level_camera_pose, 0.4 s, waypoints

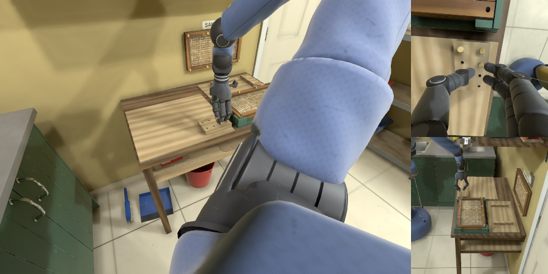R 63 500 699, 0 100 1, 45 0 -89, 17, tips 0 -21 176, 15 19 178, -15 19 178. Base. Head -63 42. Camera 582, 0 67 74, 100 0 0
R516625425500600501545500411017t500500500i500500500m500500500 B500500500 E500500

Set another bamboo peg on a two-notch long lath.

R516632424500600500545500411017
